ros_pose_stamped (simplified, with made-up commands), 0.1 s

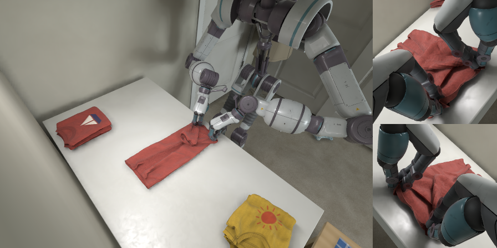R 458 16 23, 7 3 -100, 91 40 7, 0, tips 21 52 153, 31 63 154, 6 66 155. L 462 139 23, 7 -4 -100, -93 35 -8, 0, tips 22 -49 154, 34 -65 156, 6 -62 154. Base. Camera 1062 527 841, -48 -49 -73, -75 66 5
right_pose: {position: {x: 0.4584, y: 0.0162, z: 0.0232}, orientation: {x: 0.548, y: 0.836, z: 0.029, w: 0.020}}
right_gripper: {position: 0.0000}
right_thumb: {thumb_x: 0.0212, thumb_y: 0.0518, thumb_z: 0.1529}
right_index: {index_x: 0.0306, index_y: 0.0626, index_z: 0.1545}
right_middle: {middle_x: 0.0059, middle_y: 0.0663, middle_z: 0.1549}
left_pose: {position: {x: 0.4623, y: 0.1385, z: 0.0225}, orientation: {x: -0.568, y: 0.822, z: -0.035, w: 0.018}}
left_gripper: {position: 0.0000}
left_thumb: {thumb_x: 0.0216, thumb_y: -0.0495, thumb_z: 0.1543}
left_index: {index_x: 0.0340, index_y: -0.0648, index_z: 0.1556}
left_middle: {middle_x: 0.0059, middle_y: -0.0619, middle_z: 0.1542}
base: {forward: 0.0000, left: 0.0000, turn_left: 0.000}

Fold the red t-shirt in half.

right_pose: {position: {x: 0.4626, y: 0.0162, z: 0.0343}, orientation: {x: 0.548, y: 0.836, z: 0.027, w: 0.016}}
right_thumb: {thumb_x: 0.0244, thumb_y: 0.0768, thumb_z: 0.1426}
right_index: {index_x: 0.0288, index_y: 0.0465, index_z: 0.1471}
right_middle: {middle_x: 0.0066, middle_y: 0.0577, middle_z: 0.1512}
left_pose: {position: {x: 0.4651, y: 0.1390, z: 0.0342}, orientation: {x: -0.568, y: 0.823, z: -0.032, w: 0.016}}
left_thumb: {thumb_x: 0.0243, thumb_y: -0.0799, thumb_z: 0.1418}
left_index: {index_x: 0.0290, index_y: -0.0447, index_z: 0.1468}
left_middle: {middle_x: 0.0066, middle_y: -0.0539, middle_z: 0.1499}
base: {forward: -0.0001, left: 0.0001, turn_left: 0.000}
